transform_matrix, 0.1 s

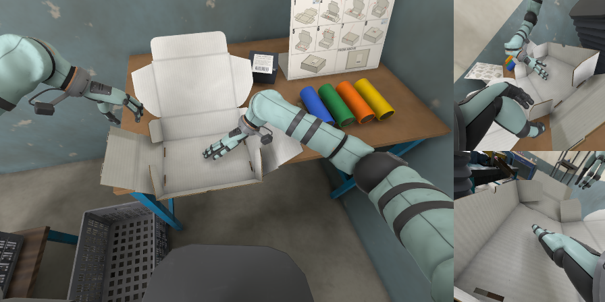R 442 -3 803, -30 -8 -95, 2 100 -10, 25, tips 47 87 62, 23 120 81, 4 129 86. L 473 279 947, 0 0 -100, -26 96 1, 38, tips 13 -14 104, 18 -64 105, 3 -65 105. Base. Head 2 50. Camera 140 3 1335, 53 2 -85, 3 -100 0
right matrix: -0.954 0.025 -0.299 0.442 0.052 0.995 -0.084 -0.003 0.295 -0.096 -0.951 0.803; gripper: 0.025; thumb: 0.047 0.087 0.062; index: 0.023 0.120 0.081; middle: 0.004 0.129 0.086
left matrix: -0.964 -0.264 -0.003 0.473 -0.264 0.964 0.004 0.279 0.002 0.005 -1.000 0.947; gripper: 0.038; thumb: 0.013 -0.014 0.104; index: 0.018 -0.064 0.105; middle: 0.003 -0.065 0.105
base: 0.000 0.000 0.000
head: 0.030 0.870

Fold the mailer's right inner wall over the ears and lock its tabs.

right matrix: -0.949 0.032 -0.314 0.441 0.082 0.985 -0.148 -0.007 0.305 -0.167 -0.938 0.792; gripper: 0.010; thumb: 0.048 0.087 0.063; index: 0.023 0.121 0.081; middle: -0.007 0.105 0.104
left matrix: -0.969 -0.247 0.000 0.492 -0.247 0.969 -0.003 0.248 0.000 -0.003 -1.000 0.939; gripper: 0.033; thumb: 0.013 -0.018 0.104; index: 0.018 -0.061 0.105; middle: 0.003 -0.063 0.105
base: 0.000 0.000 -0.001
